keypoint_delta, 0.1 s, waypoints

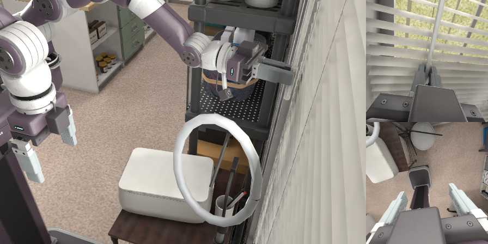R -239 448 447, 0 100 0, -32 0 -95, 94. L 227 351 597, 86 -2 -51, -51 0 -86, 14. Camera 1738, 1 63 78, 100 -2 0

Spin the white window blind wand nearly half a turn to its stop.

R501500500499501501499501501 L484499460542502583516502564
